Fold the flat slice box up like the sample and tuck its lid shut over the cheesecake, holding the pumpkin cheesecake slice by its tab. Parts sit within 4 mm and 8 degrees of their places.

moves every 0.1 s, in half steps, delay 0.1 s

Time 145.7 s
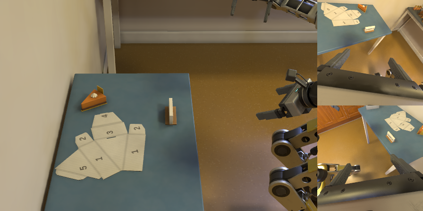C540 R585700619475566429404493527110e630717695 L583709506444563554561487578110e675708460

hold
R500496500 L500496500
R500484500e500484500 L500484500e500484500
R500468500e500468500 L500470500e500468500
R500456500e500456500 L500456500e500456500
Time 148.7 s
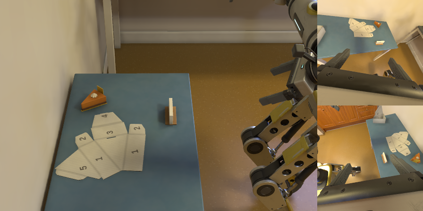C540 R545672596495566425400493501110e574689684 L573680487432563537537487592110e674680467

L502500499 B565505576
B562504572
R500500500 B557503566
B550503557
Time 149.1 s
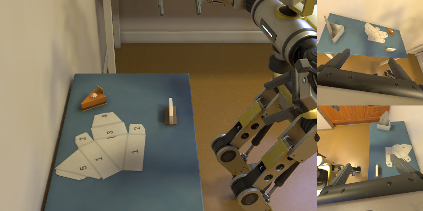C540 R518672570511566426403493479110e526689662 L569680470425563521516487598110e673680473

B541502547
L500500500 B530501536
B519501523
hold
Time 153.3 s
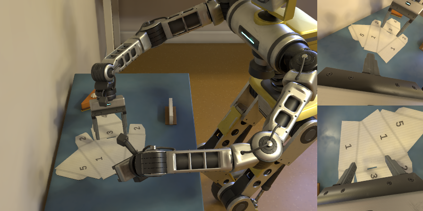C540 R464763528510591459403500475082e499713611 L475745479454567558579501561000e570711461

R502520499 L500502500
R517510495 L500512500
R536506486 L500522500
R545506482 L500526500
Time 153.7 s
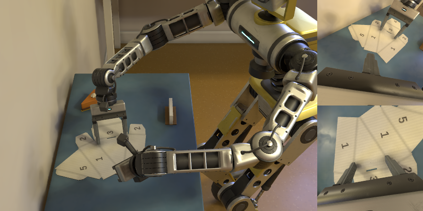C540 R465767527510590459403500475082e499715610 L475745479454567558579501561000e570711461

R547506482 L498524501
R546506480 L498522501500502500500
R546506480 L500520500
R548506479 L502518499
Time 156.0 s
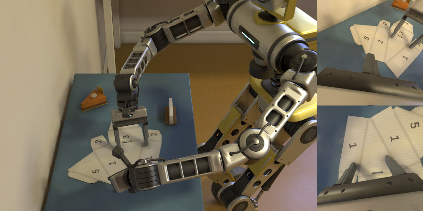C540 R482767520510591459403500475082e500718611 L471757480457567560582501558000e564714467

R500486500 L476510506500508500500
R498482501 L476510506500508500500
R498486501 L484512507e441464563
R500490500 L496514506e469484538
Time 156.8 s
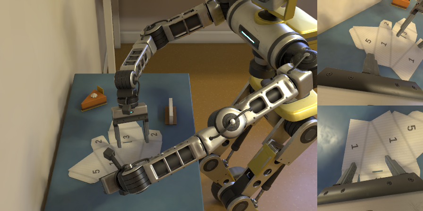C540 R483763520510591459403500475082e500716611 L466760482460567563585501553000e549707482

hold
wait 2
R480506509500510500500 Le495494504
R463512514500520500500
R470516511500516500500
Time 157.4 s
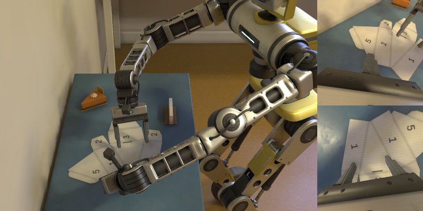C540 R481764521509591459402500478082e500716612 L466760482460567562585501553000e549706483

R491518504
R500516500
R500514500
L504502494500498500500e529532472
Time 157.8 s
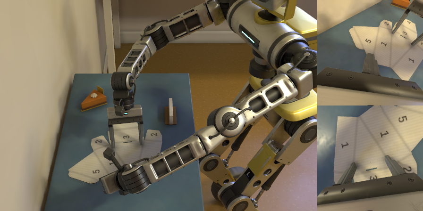C540 R478767522506591458401500485082e500717613 L466760482460567563585501553000e548706483

L515502494500496500500e563562444
R506510499502496499500 L528502494500494500500
R517510499500492500500 L530496498501494502500
R527510497500488500500 L527498497501494502500
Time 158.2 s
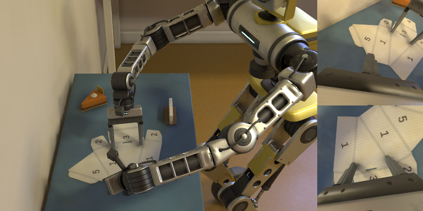C540 R478767522507590458401500484082e500717613 L469760481458567561583501555000e558716474

R531510497502488499500 L526498495500492500500
R525510498502490499500 L520498496
hold
R506516499 L501500502
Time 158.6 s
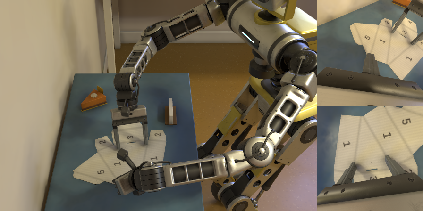C540 R482767521510590458403500477082e500718613 L474760480455567559580502560000e568721468

R506526499
R504528500
R504530500
hold
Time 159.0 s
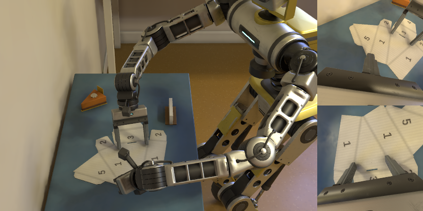C540 R482767521510590458403500477082e500718613 L475760480455567559580502559000e569721468

hold
L491510500502504499500
L480518500502506499500
L477522502500508500500
L478524501500508500500
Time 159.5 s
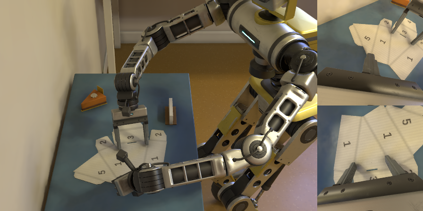C540 R482767521510590458403500477082e500718613 L473761480457567561582501558000e565720470

L487526501
L496528502
L505520502
L511508506
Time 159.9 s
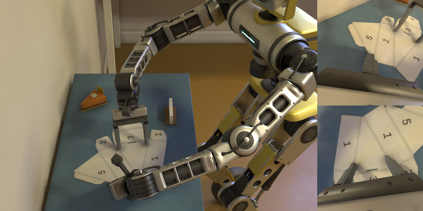C540 R482767521510590458403500477082e500718613 L471766481459567562584501555000e558717475

L511504506501500497500
L505500502504502494500
L503492503507502490500
L502482504509500490500
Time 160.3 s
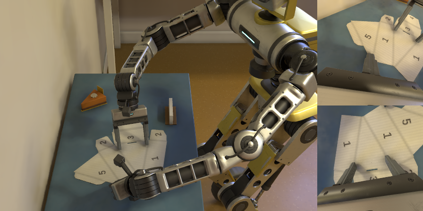C540 R482767521510590458403500476082e500718613 L472766481459567562584500555000e560719474

L504476505513500490500
L508472508519500494500
L512474508521500502500
L516476511518500512500
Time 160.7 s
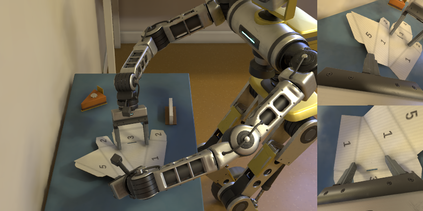C540 R482767521510590458403500476082e500718613 L473761482462563568583491555000e558716474

L518478512517500519500
L520480511513500520500
L521484513509502516500
L522488510503504512500
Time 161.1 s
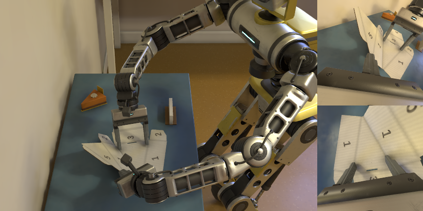C540 R483767521511590458403500475082e500718613 L476756483454550573583496555000e568723469

L520498491495516504500
L517498469491526500500
L532504473489534496500
R504526500 L553508486489536496500
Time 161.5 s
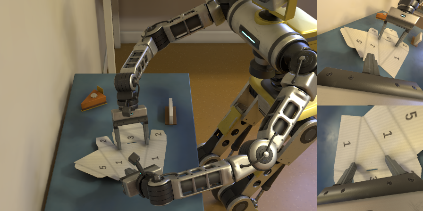C540 R483767521511590458403500475082e500718613 L480754481459550577589501546000e568721468

R504510500 L565512498489538496500
R503494501 L566512506488538497500
R498490501503510501500 L570510519488538497500
R492492501500514500500 L573508531488536497500
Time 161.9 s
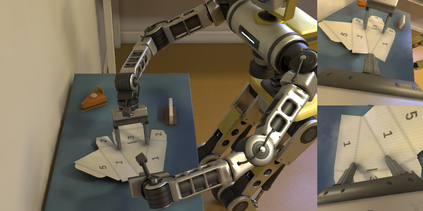C540 R483767521511591459403500476082e500718613 L493756480482557580598502521000e568719467

R492502501500510500500 L567516538488536497500
R496510502 L555524541489536496500
R500522500 L534534533492530497500
R500530500 L513536520493522499500
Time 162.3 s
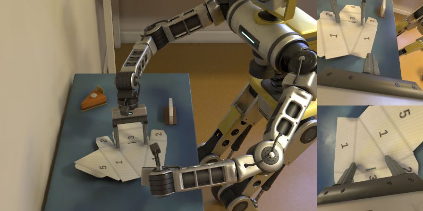C540 R482766522508591459402500482082e500717613 L507759488504564576600500494000e574722464

R500530500500500500500 L504524509
hold
hold
hold
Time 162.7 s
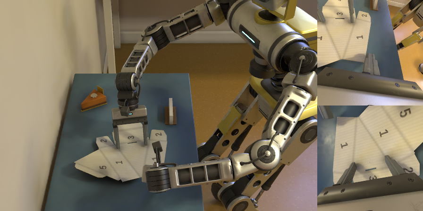C540 R482767522507590457402500482082e500718613 L509764491512567573599499484000e572723466

hold
hold
L495502498
hold
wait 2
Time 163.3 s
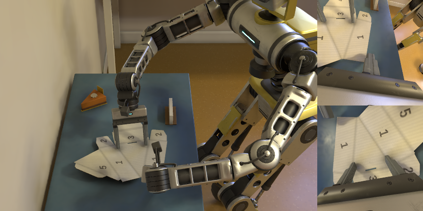C540 R482767522507590457402500482082e500718613 L508764490512567574599499485000e572722466

L498514501
L498524501
L494522501
L487508501
L485504500501498502500
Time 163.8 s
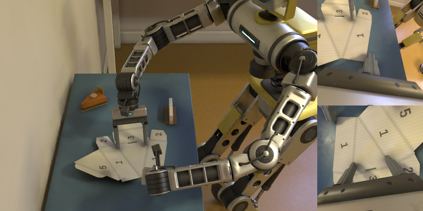C540 R482767522507590457402500482082e500718613 L508766491512566574599499484000e571723467

L487500501501498506500
L487490501502498514500
L490482502503498521500
L488476503504498524500
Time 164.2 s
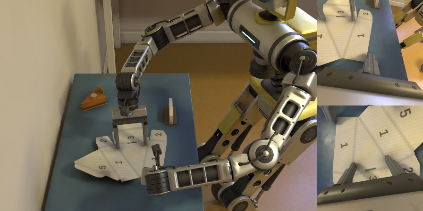C540 R481767522507590457401500483082e500718613 L508766491510567574599503485000e572723466

L486474504504500524500
L480472504503500516500
L477474503
L474476505
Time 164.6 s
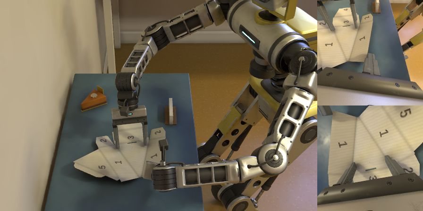C540 R481767522507590457401500484082e500718613 L506760491500566575597517485000e576724464

L474480505
L474486505
L474490501500498500500
L482496479496486495500
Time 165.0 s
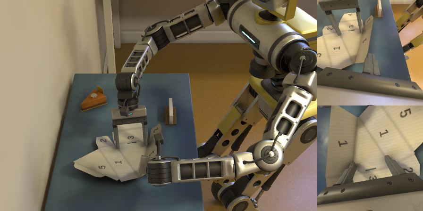C540 R481767522507590457401500484082e500718613 L502755491500566575597518485000e573721465

R503526501500498500480 L490504458491474489531
R505510502488496497500 L486516447486468484500
R504494500473496494500 L473520459485466485540
R504490498464496494500 L465532470485468485540
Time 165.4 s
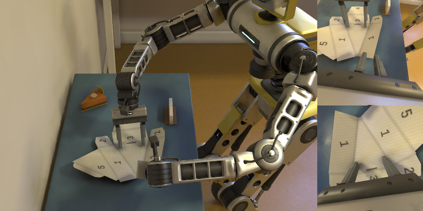C540 R481767522508588454401500483062e500719616 L499756485493570571599510499031e573719463

R503490497460498494500 L464544477485470485540
R502498499460500494500 L468546492486478489532
R499506503464500494500 L477542503488486492500
R499516503476500495500 L488524503492494497500
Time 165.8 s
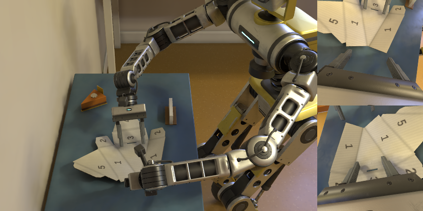C540 R482765521513572432402500482062e504726625 L492764480488578561598501519104e569718466

R500524500 L496510502
R502524499
hold
hold
